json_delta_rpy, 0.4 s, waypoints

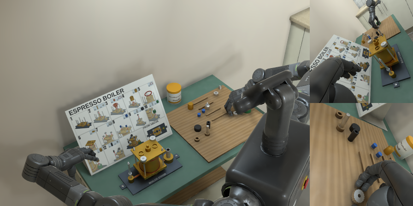R 328 -549 27, 0 0 -100, 84 55 0, 33, tips 15 23 124, 24 71 125, 6 71 125, -10 40 66, -21 39 59. L 596 193 209, -4 -28 -96, 10 95 -28, 96, tips 15 12 123, 21 -106 124, 4 -106 125, -13 -107 122, -28 -104 102. Base. Camera -147 727 1281, 45 -60 -66, -83 -56 -6

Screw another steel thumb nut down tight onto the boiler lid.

{"right": {"position": {"x": 0.1, "y": -0.1, "z": -1.3}, "grip": 0.25, "thumb": {"thumb_x": 0.0, "thumb_y": 5.0, "thumb_z": 0.0}, "index": {"index_x": 0.0, "index_y": -4.0, "index_z": 0.0}, "middle": {"middle_x": 0.0, "middle_y": -5.0, "middle_z": 0.0}, "ring": {"ring_x": 0.0, "ring_y": 0.0, "ring_z": 0.1}, "little": {"little_x": 0.4, "little_y": -0.2, "little_z": -0.6}}, "left": {"position": {"x": -0.3, "y": 0.2, "z": 0.1}}, "base": {"forward": 0.0, "left": 0.1, "turn_left": 0.0}}
